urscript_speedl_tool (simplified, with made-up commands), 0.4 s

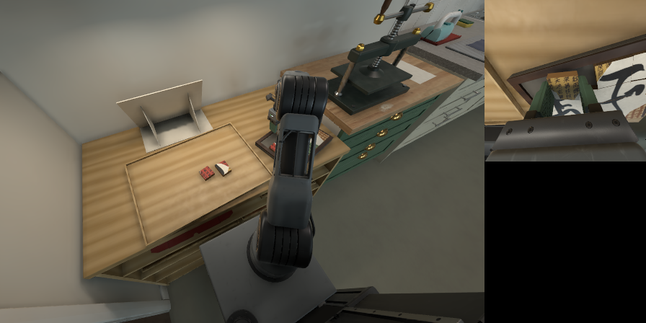R 163 601 637, -1 100 -1, 81 1 59, 43. Base. Head -27 54. Camera 666, 0 81 59, 100 0 0

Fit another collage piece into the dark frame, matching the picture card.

speedl(in_tool([-0.018, 0.065, 0.021, 0.01, 0.00, -0.38]), a=5)
rq_move(145)
set_base([0.000, 0.000, 0.000])
set_head([0.00, 0.00])
